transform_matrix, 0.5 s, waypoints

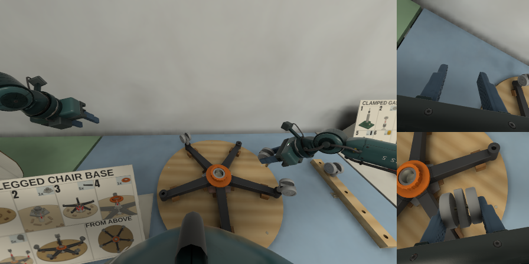R 454 -292 156, 41 43 -81, 73 -69 0, 47. L 512 379 306, 61 0 -79, 19 -97 15, 48. Base. Camera 114 -3 580, 77 -3 -64, -4 -100 0
right matrix: 0.555 0.725 0.408 0.454 0.585 -0.688 0.429 -0.292 0.592 0.001 -0.806 0.156; gripper: 0.047
left matrix: 0.771 0.188 0.608 0.512 0.240 -0.971 -0.004 0.379 0.589 0.149 -0.794 0.306; gripper: 0.048
base: 0.000 0.000 0.000

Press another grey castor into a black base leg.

right matrix: 0.220 0.961 0.167 0.412 0.771 -0.276 0.573 -0.095 0.597 0.003 -0.802 0.158; gripper: 0.037
left matrix: 0.771 0.188 0.609 0.512 0.240 -0.971 -0.005 0.379 0.590 0.150 -0.793 0.307
